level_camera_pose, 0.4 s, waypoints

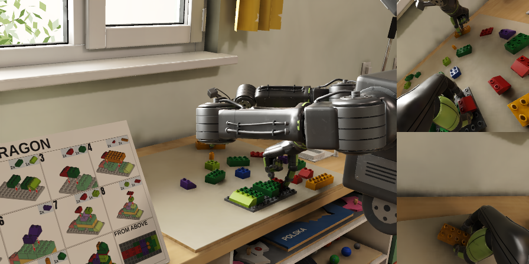R 71 529 1671, -33 94 -6, -18 0 98, 15, tips 15 25 124, 16 66 126, 6 43 64, -9 41 58, -21 40 52. L 250 522 1336, -1 100 0, 72 1 -69, 15, tips 15 -25 124, 15 -67 125, 6 -45 63, -10 -42 56, -22 -42 51. Base. Camera 558, 2 28 96, 100 -6 0
R518632668467594494482500598015t500500500i500500500m500500500r500500500l500500500 L562631584499600500572501431015t500500500i500500500m500500500r500500500l500500500 B500500500

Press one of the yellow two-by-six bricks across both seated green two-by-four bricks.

R518632668468594494481500598001t502517495i502483494m500502498r499501499l500500499 L563627584499600500572501431025t500508500i500491500m500500502r500500501l500501502
